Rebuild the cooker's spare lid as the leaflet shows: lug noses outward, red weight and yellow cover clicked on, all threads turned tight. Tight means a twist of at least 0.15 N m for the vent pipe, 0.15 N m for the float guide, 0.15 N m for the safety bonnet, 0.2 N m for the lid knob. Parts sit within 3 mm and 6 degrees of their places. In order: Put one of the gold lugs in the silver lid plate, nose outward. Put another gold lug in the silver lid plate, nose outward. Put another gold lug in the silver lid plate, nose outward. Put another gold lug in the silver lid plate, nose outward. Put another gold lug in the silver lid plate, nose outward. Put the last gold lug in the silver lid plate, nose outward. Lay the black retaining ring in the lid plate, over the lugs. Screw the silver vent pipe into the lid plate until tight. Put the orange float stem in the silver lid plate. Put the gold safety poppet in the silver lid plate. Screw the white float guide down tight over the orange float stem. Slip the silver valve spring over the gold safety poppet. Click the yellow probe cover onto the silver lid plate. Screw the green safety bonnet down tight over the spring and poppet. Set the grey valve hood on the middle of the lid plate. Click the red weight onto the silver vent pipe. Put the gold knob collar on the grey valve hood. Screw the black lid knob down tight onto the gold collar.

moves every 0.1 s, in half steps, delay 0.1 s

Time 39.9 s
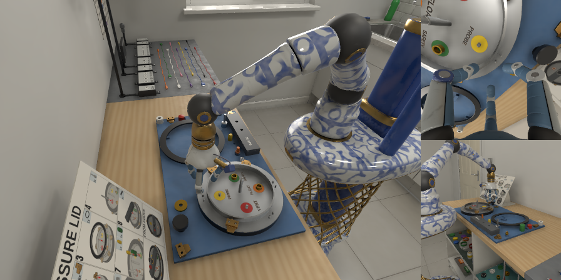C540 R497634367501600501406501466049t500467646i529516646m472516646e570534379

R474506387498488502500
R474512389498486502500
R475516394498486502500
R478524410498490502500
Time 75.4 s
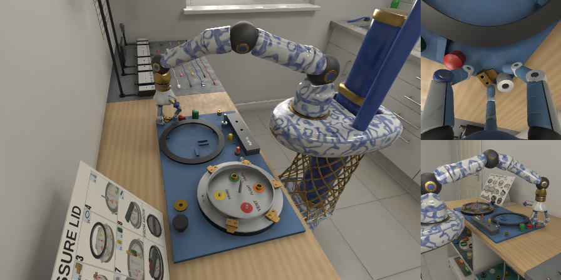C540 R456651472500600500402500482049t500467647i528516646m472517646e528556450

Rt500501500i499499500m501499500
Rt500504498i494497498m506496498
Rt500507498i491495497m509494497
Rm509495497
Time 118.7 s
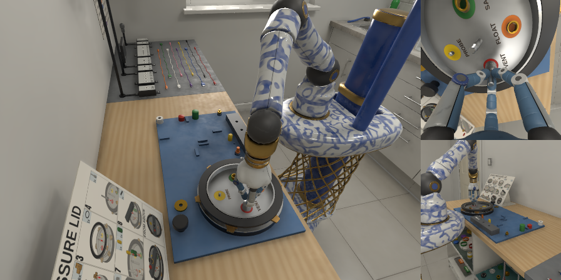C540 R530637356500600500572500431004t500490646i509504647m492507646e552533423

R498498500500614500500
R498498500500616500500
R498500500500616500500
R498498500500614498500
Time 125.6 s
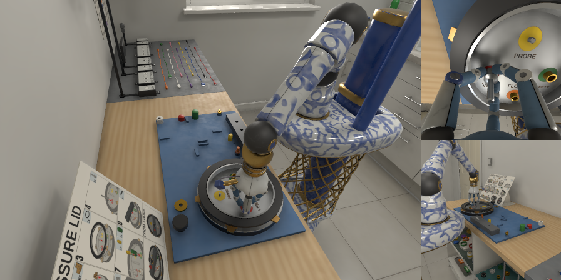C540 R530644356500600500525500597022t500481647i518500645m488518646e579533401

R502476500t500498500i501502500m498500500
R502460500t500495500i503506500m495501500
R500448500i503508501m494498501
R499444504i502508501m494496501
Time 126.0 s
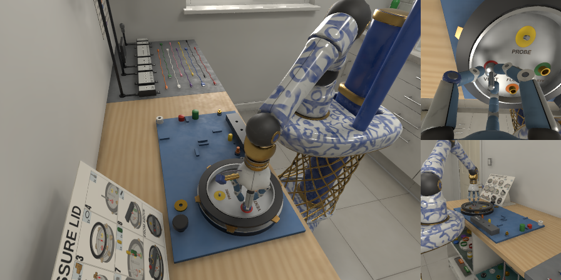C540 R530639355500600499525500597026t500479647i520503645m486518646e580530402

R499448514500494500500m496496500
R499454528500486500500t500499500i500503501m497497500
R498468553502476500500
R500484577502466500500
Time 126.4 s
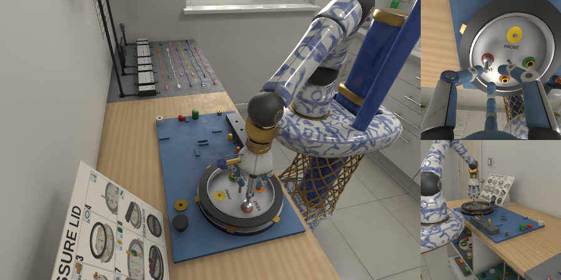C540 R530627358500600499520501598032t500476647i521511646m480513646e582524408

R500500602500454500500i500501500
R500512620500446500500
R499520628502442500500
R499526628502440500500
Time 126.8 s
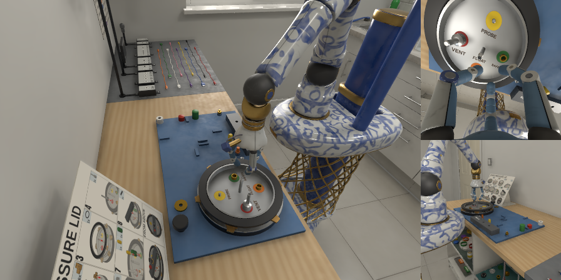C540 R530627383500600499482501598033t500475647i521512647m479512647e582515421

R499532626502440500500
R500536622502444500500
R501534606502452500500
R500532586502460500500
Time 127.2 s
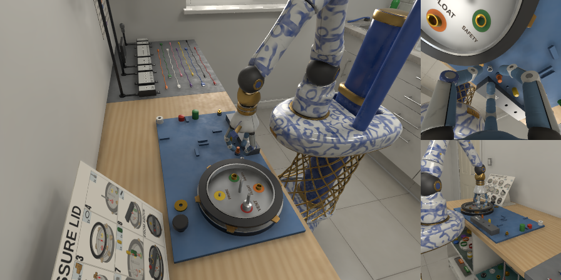C540 R530635409500600499443501582034t500475647i521512647m479512647e579511433

R500528557502472500500
R500522535502484498500
R499510514
hold
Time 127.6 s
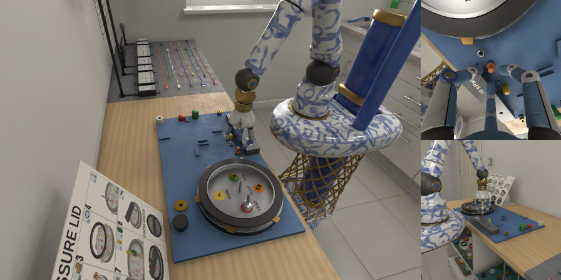C540 R530640420500600499429501571034t500475647i521512647m479512647e575511438

hold
R500500500t500501500i499499500
R500502500t500505500i495497500m504497500
R500502500500500502500
R500506498t500505500i495497500m504497500
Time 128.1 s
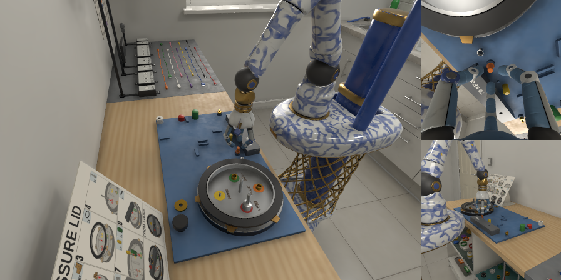C540 R530640420501600500429500571029t500478647i519511647m480511647e575511438

R502510498t500501500i498499500m501500500
R502516498t500506497i492495496m508496496
R502522500t500502500i498499500m502499500
R500522500t500505498i493496497m506496497
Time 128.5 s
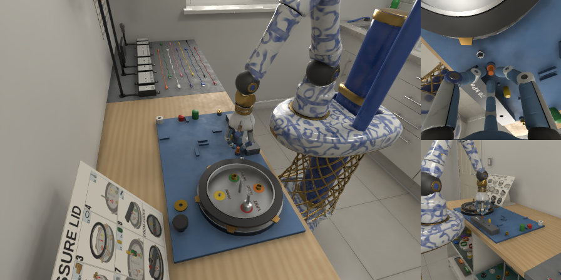C540 R531643420500600500429500571016t500483645i513507645m486508645e573512437

R500518500t500510496i487493493m512493494
R500510500t500499501i502502501m499501501
Ri506504503m496503503
R500502500t500495503i507504504m495503504
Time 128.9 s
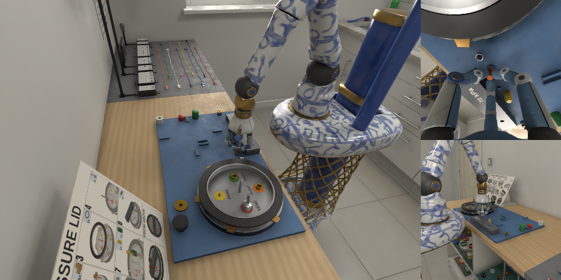C540 R531646420500600500429500571011t500485645i510506645m488507644e571513435

Rt500498501i504502502m497501502
Rt500502500i498499500m501499500
Rt500506499i494497499m505497499
Rt500506500
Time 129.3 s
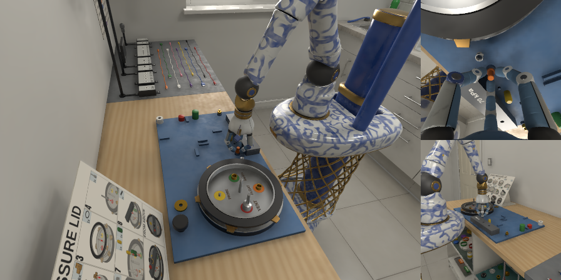C540 R531646420500600500429500571019t500483647i515509647m485509647e571514435

Rt500505500i495497500m505497500
Rt500501500i500499500m502499500
Rt500503498i496497497m504498497
Rt500506497i491495495m508496495
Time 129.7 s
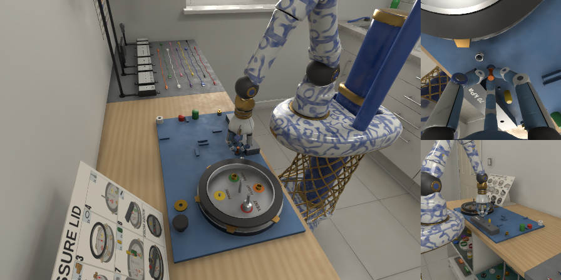C540 R531646420500600500429500571010t500487647i511506647m489506647e571514435

Rt500506496i491495495
Rt500506497
R500494500m507496496
R500488500
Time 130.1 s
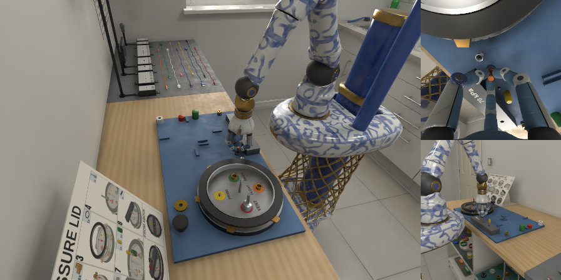C540 R531646420500600500429500571008t500488646i510506646m489506646e571514435

R500484500
R500482500
R500478500
R500476500
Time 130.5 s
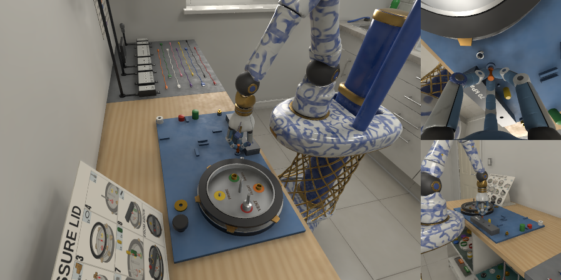C540 R531643420500600500429500571007t500488646i510506646m489506646e573512436

R504472491500498500500
R506470477500494498500
R512468455500490498500
R516470434500488500500
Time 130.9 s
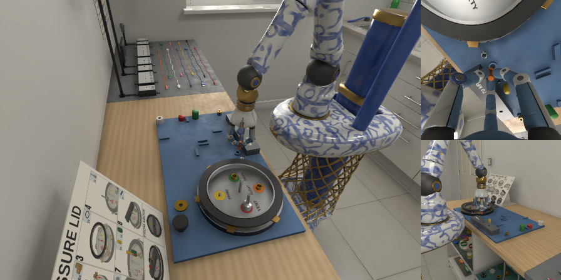C540 R532637417500600500427500568007t500488646i510506646m489506646e577510438

R523476411500482500500
R528484393500478500500
R529494385500478500500
R529500387500478500500
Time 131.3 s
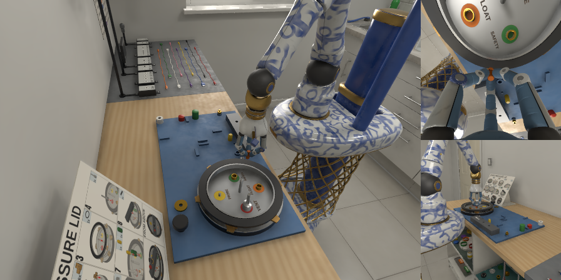C540 R536632399500600500420500560007t500488646i510506646m489506646e581510433

R526506401498480500500
R520510422498484500500
R514510448498488500500
R508508469
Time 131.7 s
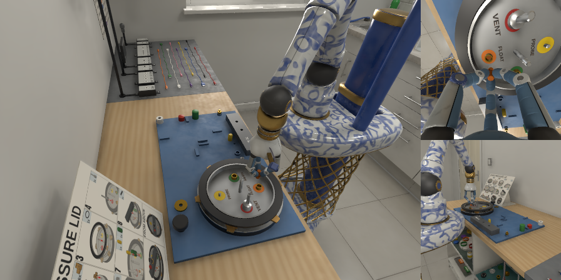C540 R542634377500600501411500546007t500488646i510506646m489506646e581515423

R505504487498498500500
R501502496
hold
hold
R500502502
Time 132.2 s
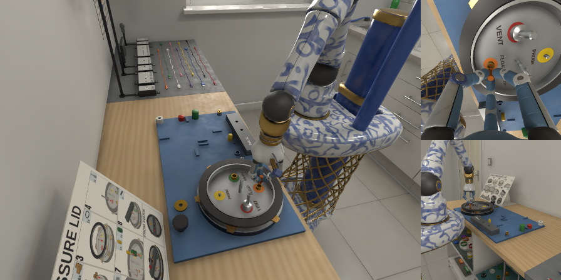C540 R542635374500600500411500545007t500488646i510506646m489506646e580516420

R500506502
R500510500
R500510500
R502508502
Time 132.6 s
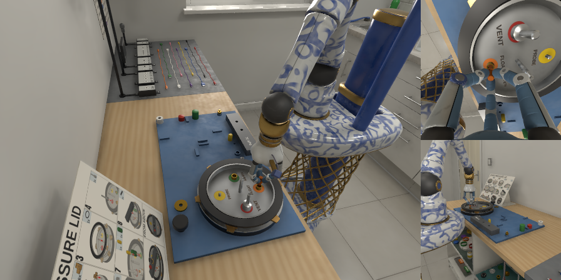C540 R542636374500600500411500545007t500488646i510506646m489506646e580517420

R501506504
R500506500
R499506494
R501508496
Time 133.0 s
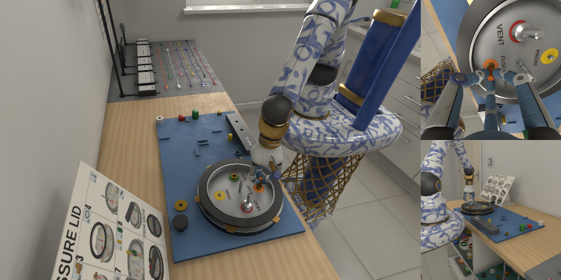C540 R542638374500600500411500545007t500488646i510506646m489506646e579517419

R500508502
hold
hold
hold
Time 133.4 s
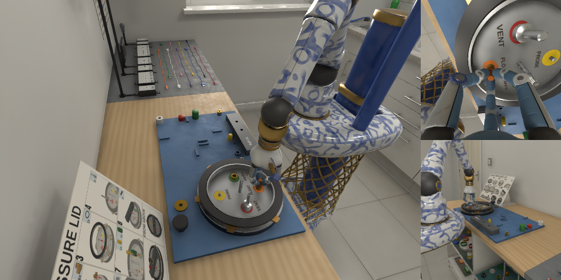C540 R542639374500600500411500545007t500488646i510506646m489506646e579518418

R500504500t500503499i496498498m503498499
R500508500t500500499i499500500m501500500
Rt500499500i501500500m499501500
Rt500498500i502501500m499501500
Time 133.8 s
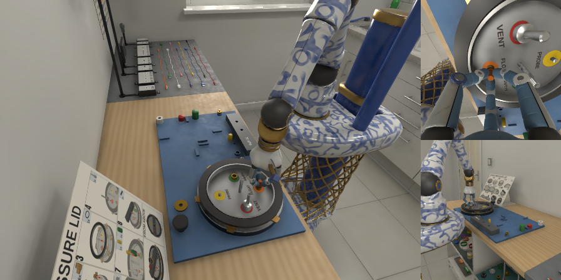C540 R542640374500600500411500545009t500487646i511506647m489506647e579518418

R502498500t500498500m498501499
R500494500t500497500i502502500m498501500
R500484500t500494500i506504500m495503500
R500474502t500494500
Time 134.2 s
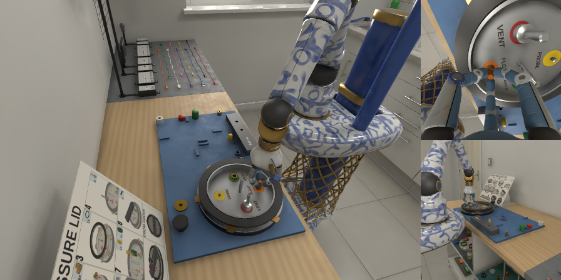C540 R542639374500600500411500545014t500484646i513508647m487507646e579518418

R498472510m496503500
R494478523500498500500
R488482545
R484484564500496500500
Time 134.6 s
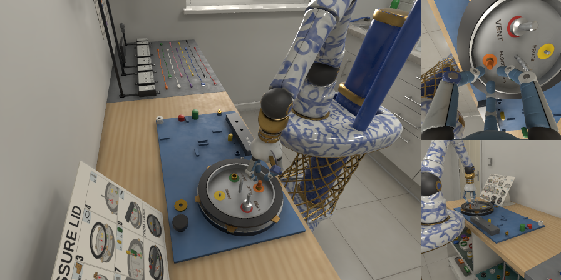C540 R541634377500600500410500544025t500479646i518511647m482510646e580515422

R479486590502496500500
R474490607502494500500
R470494619500494500500
R469498624500494500500
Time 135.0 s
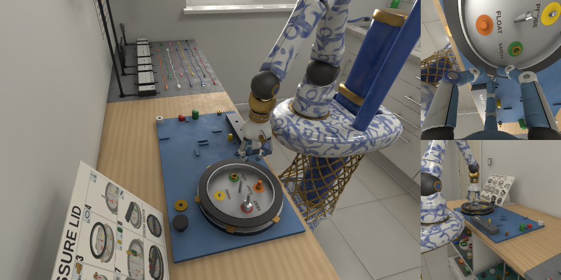C540 R537631398500600499409500540026t500479646i518511647m482511646e581510432

R468500626502494500500
R471500625502494500500
R469504624502494500500
R468506626502494500500
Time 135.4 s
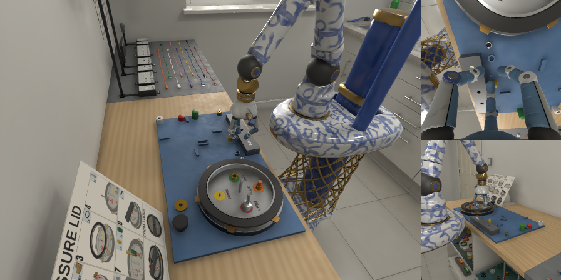C540 R530631425500600499407500536026t500479646i518511647m482511646e580507444

R468510626502494500500
R468512626504494501500
R467514626504494501500
R467518626502494500500
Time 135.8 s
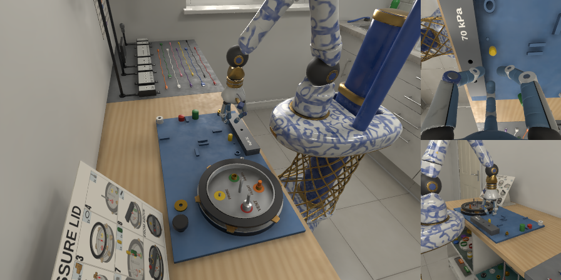C540 R524634452500600499405500532026t500479646i518511647m482511646e576507452

R469522622502494500500
R471524615502494500500
R476524597502494500500
R480524578502496500500
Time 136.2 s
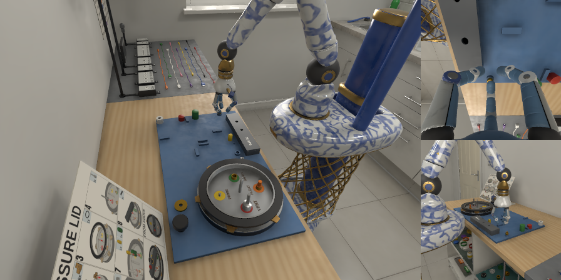C540 R518638477500600499404501527026t500479646i518511647m482511646e567511461

R486522552
R492518531
R495510513
R499502504502498500500
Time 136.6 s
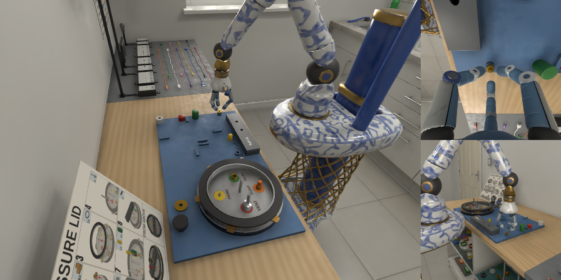C540 R515643487501600499404501526026t500479646i518511647m482511646e561515467

R500500500
hold
hold
hold
R502504498
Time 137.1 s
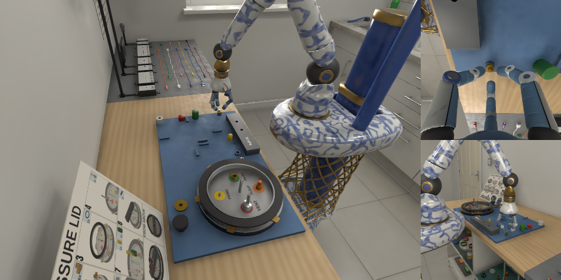C540 R515643488500600500403500525026t500479646i518511647m482511646e560515467

R504510499
R504518499
R502524500
R500524500
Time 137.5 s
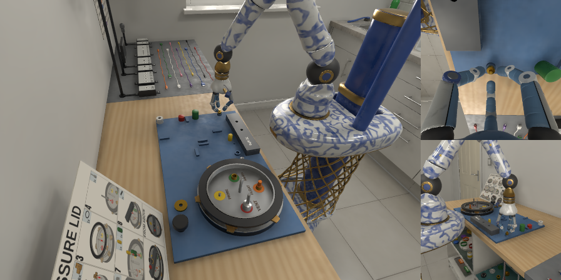C540 R516644487500600500403500525026t500479646i518511647m482511646e559516468

R500518500
R500510500
hold
R500500500
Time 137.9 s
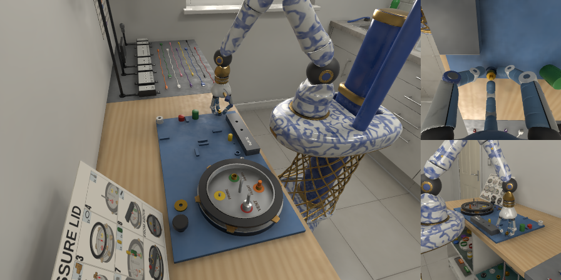C540 R516649487501600500403500525026t500479646i518511647m482511646e556518469

hold
Rt500502500i498498500m501499500
Rt500504500i496497500m503498500
Ri496497500
Rt500504500i495497500m504498500
Rt500504500i495497500m504498500
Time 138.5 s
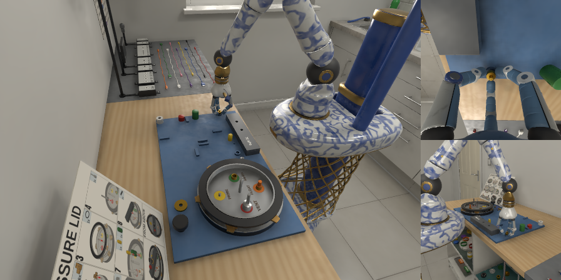C540 R516649487500600500403500525019t500482646i515509647m484509646e556518469

Rt500504500i499500499m504498500
Rt500499500i500500499m504498500
Rt500503498i494497497m503498498
Rt500505498i491495497m505497497
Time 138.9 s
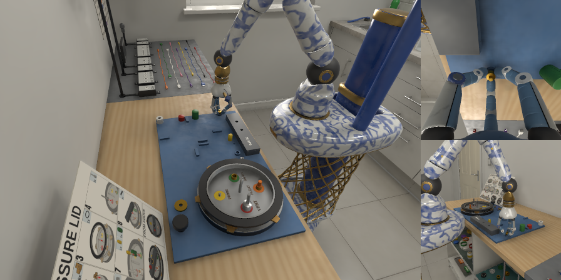C540 R516649487500600500403500525015t500485647i514508647m487508647e556518469

Rt500505498i492495497m504497497
hold
R500494500
R500488500i494496497
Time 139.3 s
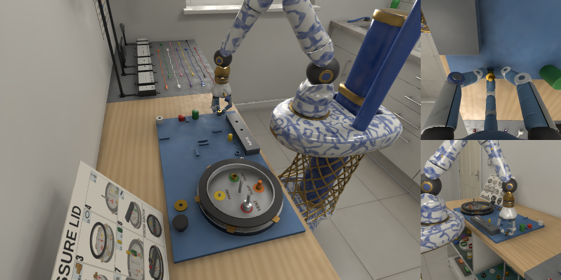C540 R516649487500600500403500525014t500485646i512507647m487507646e556518469

R500484500
R500482502
R500482502
R500484498
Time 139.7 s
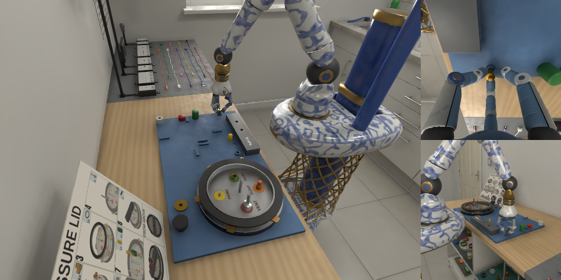C540 R516647487500600500403500525014t500484646i512507647m487507646e559516468

R500484488500496500500
R502482476500490500500
R504480456500482500500
R506478434500472500500
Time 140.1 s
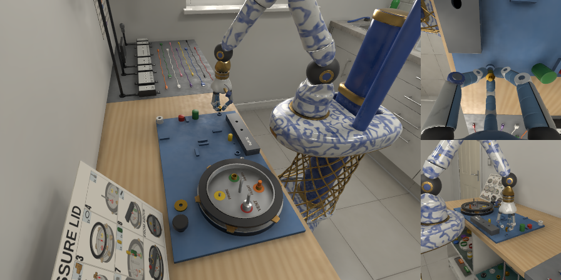C540 R516643485500600500402500522014t500484646i512507647m487507646e562514466

R507480406500460500500
R509480388500452500500i495495497m505498497
R510482378498448500500
R511484372498446500500t500505497i494495496m506497497
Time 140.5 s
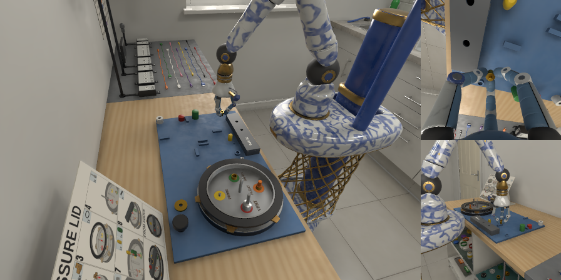C540 R517638466500600501400500494014t500484646i512507647m487507646e567511459

R511488372500446500500t500506497i493495496m506497497
R510490372500444500500t500507497i492494496m507496497
R510492372498444498500t500506498i493495497m506497498
R510496372498446498500t500505498i494496497m505498498
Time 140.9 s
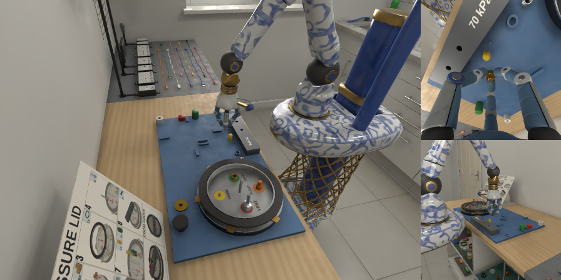C540 R519635438499600501411500455013t500485646i512507647m487507646e571510451

R510498370498446500500i493495496m506497497
R510500372498446502500t500506497i492494496m506496497
R511502376498448500500t500507497m507496496
R510504382498450500500
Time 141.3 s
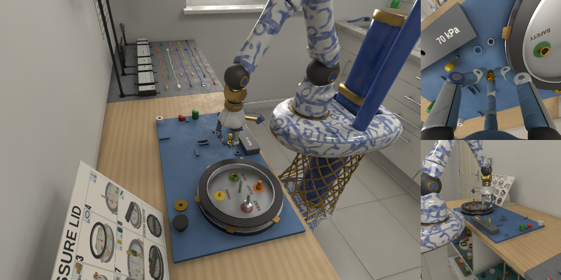C540 R521635410500600501436500423013t500485646i512507647m487508646e568513442

R509506398498456500500
R509506420498466500500t500506498i493495496m505497498
R504506448498478502500t500506497i492495495m506496497
R502506470498486502500i493495496m505497498
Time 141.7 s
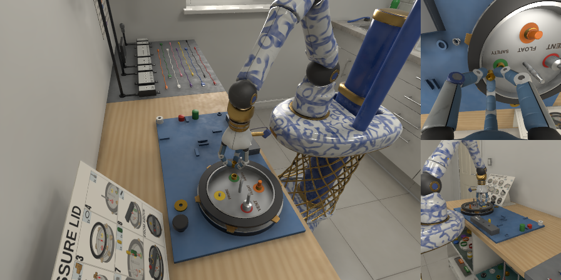C540 R523636388501600501464501407013t500485646i513507647m488508646e564518432

R501504486t500505498i495496497m504497498
hold
R500500500
hold
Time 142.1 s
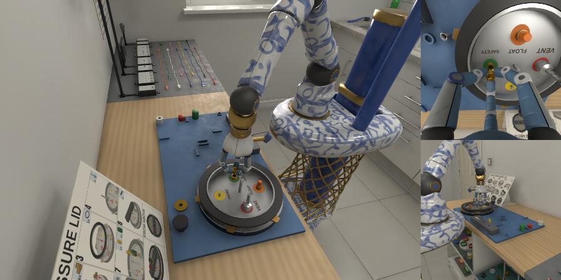C540 R523637384500600500470500405014t500484646i512507647m487507646e563520430

hold
R500504500
R500508500
R502510500
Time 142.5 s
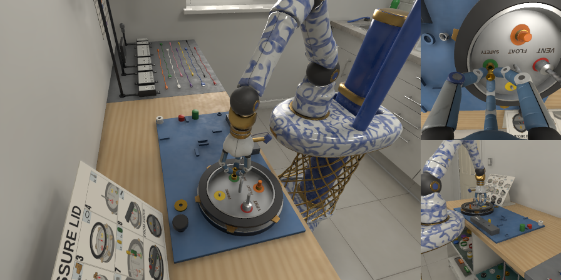C540 R523638384500600500470500405014t500484647i512507647m487507646e563520430

R502510502
R498508500
R496506499
R500506500
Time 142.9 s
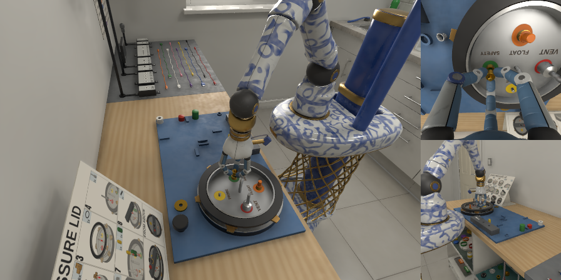C540 R523640384500600500470500405014t500484647i512507647m487507646e562521430

R506506501
R504506501
R498506500
hold
